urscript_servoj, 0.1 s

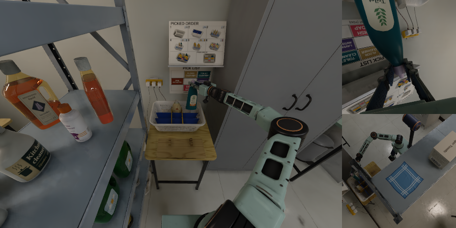R joints 51 81 76 74 27 11 -106, 855 -27 1121, 85 51 -14, -51 86 0, 28. Torso joints 391. Base. Head 0 40. Camera 6 135 1537, 76 0 -65, 0 -100 0
servoj([0.8917, 1.4087, 1.3276, 1.2855, 0.4737, 0.1879, -1.8498])
rq_move(203)
set_torso([0.391])
set_base([0.000, 0.000, 0.0000])
set_head([0.0004, 0.7017])

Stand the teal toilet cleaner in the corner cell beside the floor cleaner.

servoj([0.7363, 1.4265, 1.2584, 1.0490, 0.4638, 0.2722, -1.8024])
rq_move(254)
